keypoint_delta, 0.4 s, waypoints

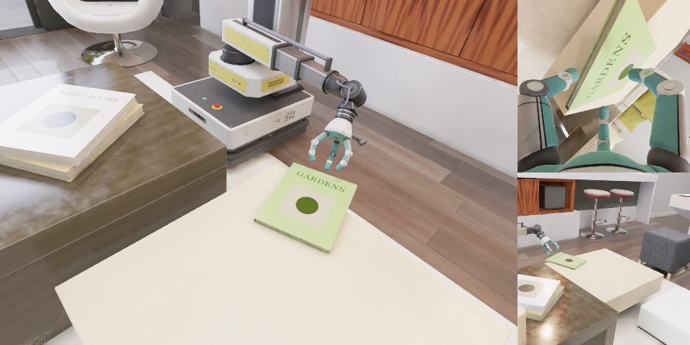R 260 655 820, -34 67 -66, -30 -74 -60, 81, tips 0 -49 147, 42 24 146, -42 24 147. Camera 712, 4 65 76, 100 -6 0

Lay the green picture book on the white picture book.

R500543499498497499501504504t500500500i500500500m500500500
